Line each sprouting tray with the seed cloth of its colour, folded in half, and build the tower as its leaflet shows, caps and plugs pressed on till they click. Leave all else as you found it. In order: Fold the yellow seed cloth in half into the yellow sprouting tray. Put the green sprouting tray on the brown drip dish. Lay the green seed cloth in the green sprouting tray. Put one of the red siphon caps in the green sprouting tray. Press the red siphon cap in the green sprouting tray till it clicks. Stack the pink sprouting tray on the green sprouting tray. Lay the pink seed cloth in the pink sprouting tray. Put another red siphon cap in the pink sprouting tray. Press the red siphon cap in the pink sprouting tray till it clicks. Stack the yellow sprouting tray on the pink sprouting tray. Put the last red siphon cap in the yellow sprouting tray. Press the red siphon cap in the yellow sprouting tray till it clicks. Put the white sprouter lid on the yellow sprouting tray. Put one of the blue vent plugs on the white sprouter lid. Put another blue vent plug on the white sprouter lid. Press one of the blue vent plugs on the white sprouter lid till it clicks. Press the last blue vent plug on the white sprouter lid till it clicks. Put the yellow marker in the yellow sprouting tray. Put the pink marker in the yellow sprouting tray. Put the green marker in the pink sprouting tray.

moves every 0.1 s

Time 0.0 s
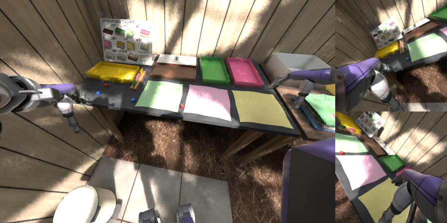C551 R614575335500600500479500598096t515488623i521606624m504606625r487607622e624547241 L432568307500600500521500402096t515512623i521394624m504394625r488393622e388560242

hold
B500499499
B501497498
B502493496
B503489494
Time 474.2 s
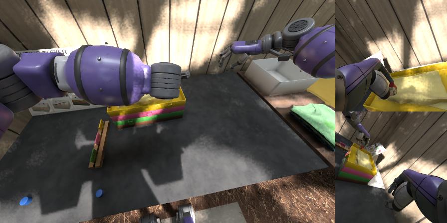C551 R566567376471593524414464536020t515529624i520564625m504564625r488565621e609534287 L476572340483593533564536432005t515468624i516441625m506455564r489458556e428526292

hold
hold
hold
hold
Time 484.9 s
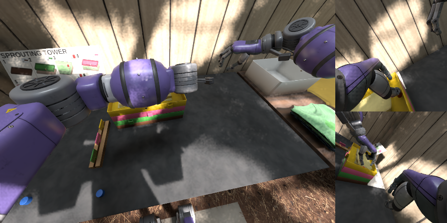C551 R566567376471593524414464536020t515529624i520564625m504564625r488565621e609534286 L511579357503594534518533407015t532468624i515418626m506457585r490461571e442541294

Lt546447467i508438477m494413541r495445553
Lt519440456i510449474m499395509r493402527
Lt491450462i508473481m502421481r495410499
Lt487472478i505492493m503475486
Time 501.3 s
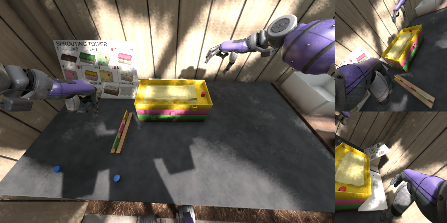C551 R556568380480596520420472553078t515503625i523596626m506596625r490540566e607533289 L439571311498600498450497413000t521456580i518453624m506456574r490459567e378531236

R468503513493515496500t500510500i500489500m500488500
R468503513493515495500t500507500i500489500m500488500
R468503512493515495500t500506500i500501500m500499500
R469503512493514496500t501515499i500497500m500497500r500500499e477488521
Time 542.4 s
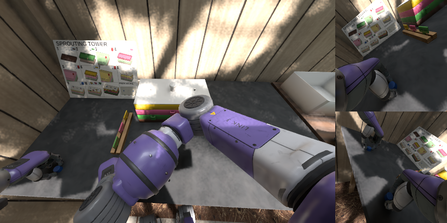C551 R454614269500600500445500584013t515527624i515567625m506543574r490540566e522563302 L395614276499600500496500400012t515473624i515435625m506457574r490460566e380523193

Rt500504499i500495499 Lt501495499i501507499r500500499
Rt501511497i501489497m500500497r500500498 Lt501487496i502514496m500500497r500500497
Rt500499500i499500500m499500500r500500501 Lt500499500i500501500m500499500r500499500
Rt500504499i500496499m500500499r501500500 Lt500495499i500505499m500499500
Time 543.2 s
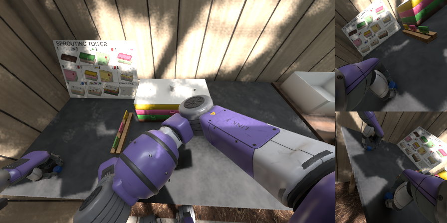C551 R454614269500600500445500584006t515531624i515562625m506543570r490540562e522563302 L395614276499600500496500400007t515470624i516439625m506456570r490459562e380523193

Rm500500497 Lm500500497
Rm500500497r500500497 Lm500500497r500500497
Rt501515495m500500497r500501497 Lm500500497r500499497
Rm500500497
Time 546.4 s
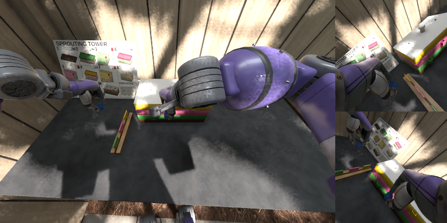C551 R501576315500600500464500593006t515532624i516561625m507545563r490543556e583538307 L437576325500600500480500402007t516469624i516438625m506455563r490457556e380534243

R525484527500505500500 L532484527500503500500
R524486527501505500500 L531485526500503500500e518495537
R523492527501504500500 L530490523501503500500e519494534
R521498527500503500500 L530497520
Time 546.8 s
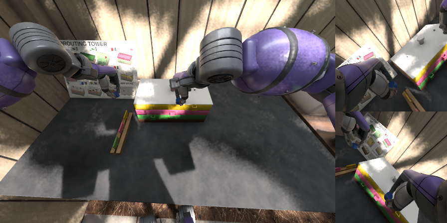C551 R512571326500600500470500595006t515532624i516561625m507545563r490543556e594534301 L451571335500600500475500403007t516469624i516438625m506455563r490457556e388532260

R519500527500502500500 L531500519500501500500
R519500527500502500500 L531499519500501500500
R520501527500502500500 L531500519500502500500
R520501527501503500500 L531501518
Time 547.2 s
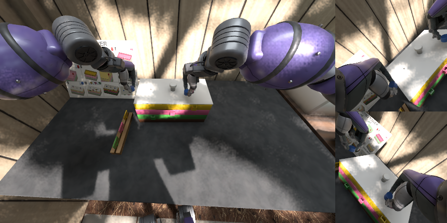C551 R520571338500600500473500596006t515532624i516561625m507545563r490543556e600533296 L464571343500600499473499404007t516469624i516438625m506455563r490457556e398532272

R519501527501503500500 L530500518501501500500
R519501528 L531500519501501500500t501484495i502516494e527498522
R519501527500502500500 L530500519501502500500e527496520
R519501525500503500500 L529501518
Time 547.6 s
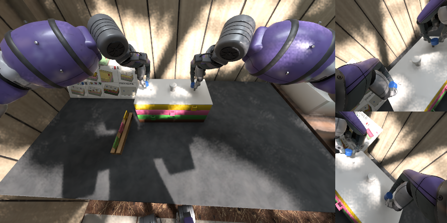C551 R529572351500600500477500597006t515532624i516561625m507545563r490543556e602534294 L478572352500600500471500404007t516469624i516439625m506455563r490457556e409532282

R511504515 L518504510
R503506505 L506506503500500500500
R499507500 L499507500
R499507499 L499507500
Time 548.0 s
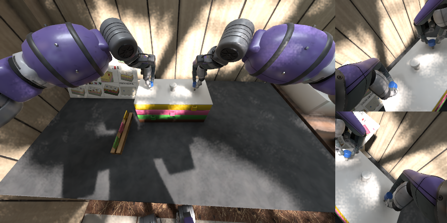C551 R530574353500600500477500597006t515532624i516561625m507545563r490543556e603534294 L481574354500600500471500404007t516469624i515439625m506455563r490457556e414533285

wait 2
R500500500
hold
L500501500
R501503500 L499504499
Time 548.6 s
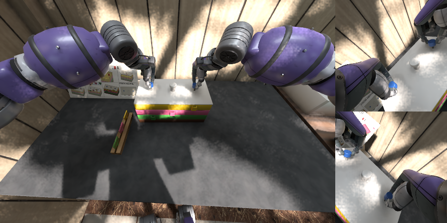C551 R530575353500600500477500597006t515532624i516561625m507545563r490543556e603535293 L481575354500600500471500404007t516469624i515439625m506455563r490457556e414534285

R502506500 L499506499
R502505500 L500504499
hold
L500500500
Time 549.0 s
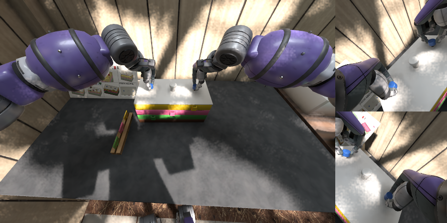C551 R531577353500600500477500597006t515532624i516561625m507545563r490543556e603536293 L481577353500600500471500404007t516469624i515439625m506455563r490457556e414535284

hold
R500500500
R500501500 L500501500
R500502500 L500503500
R500503500 L500503500
R500503500 L500503500
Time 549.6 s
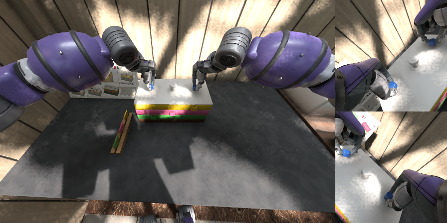C551 R531578353500600500477500597006t515532624i516561625m507545563r490543556e603536293 L481578353500600500471500404007t516469624i515439625m506455563r490457556e414535284

R500503500 L500503500
R500503500 L500503500
R500503500 L500503500
R500504500 L500504500
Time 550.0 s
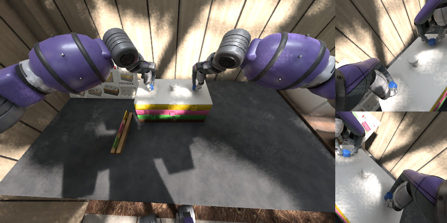C551 R531578353500600500477499597006t515532624i516561625m507545563r490543556e603536293 L481579354500600500471500404007t515469624i515439625m506455563r490457556e414536284

R500505500 L500504500
R500506500 L500505500
R500500500 L500500500
hold
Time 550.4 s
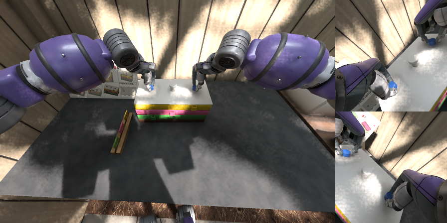C551 R531578353500600500478500597006t515532624i515561625m507545563r490543556e603536293 L481579354500600500471500404007t515469624i515439625m506455563r490457556e414536284

hold
hold
hold
hold
R500501500 L500501500
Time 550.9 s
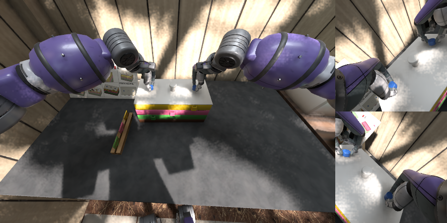C551 R531578353500600500477500597006t515532624i515561625m507545563r490543556e603536293 L481578353500600500471500404007t515469624i515439625m506455563r490457556e414536284

R500502500 L500502500
R500503500 L500503500
R500504500 L499504500
hold
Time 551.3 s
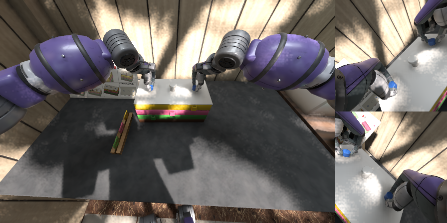C551 R531579353500600500477499597006t515532624i515561625m507545563r490543556e603537293 L481579354500600500471500404007t515469624i515439625m506455563r490457556e413536284

R500504500 L500504500
L500504500
R500504500
L499505501
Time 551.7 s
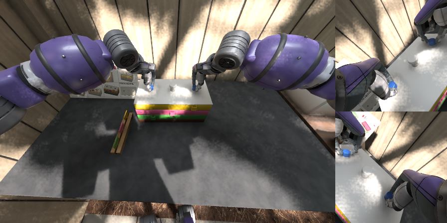C551 R531579353500600501477499597006t515532624i515561625m507545563r490543556e603537293 L481579354500600500471500404007t515469624i515439625m506455563r490457556e414536284

hold
L500504500
hold
hold
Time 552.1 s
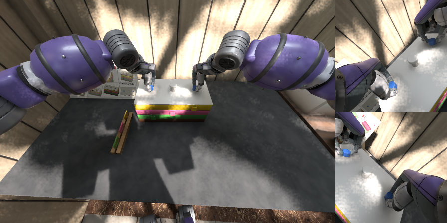C551 R531579353500600501478499597006t515532624i515561625m507545563r490543556e603537293 L481579354500600500471500404007t515469624i515439625m506455563r490457556e414537284

R500502500t502510497i502490497 L500503500t502489497i502510497
R500501500t500502499i500498499 L500501500t500498499i500502499
Rt500499500i500501500 Lt500501500i500499500
R500501500t500499500i500501500 Lt500501500i500499500
Rt500498500i500502500 Lt500502500i500499500
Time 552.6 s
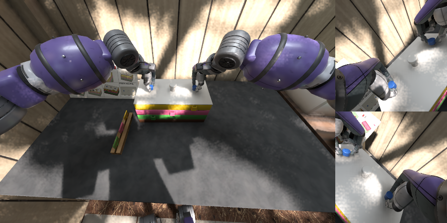C551 R531579353500600500477500597008t515530624i515563625m507545563r490543556e603537293 L481579353500600500471500404010t515471624i516437625m506455563r490457556e414537284

Rt500497500i500502500 Lt500502500i500498500
Rt500493500i500507500m500500502r500499502 Lt500507500i499493500m500500502r500501502
Rm500499505r500498506 Lm500503504r500501505
Rm500500506r500497507 Li500495500m500501509r500501505
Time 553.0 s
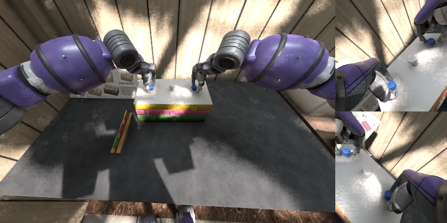C551 R531579353500600500477500597018t515524624i515570625m507544566r490542560e603537293 L481579353500600500471500404018t515477624i515430625m507457566r490458559e414537284

Rm500500506r500498507 Li500498500m500501507r500501505
Rt500499501m500500506 Lm500499506r500501505
Rr500500503 Lm500500502r500501504
Ri499501500 L499499500m500500502r500501503
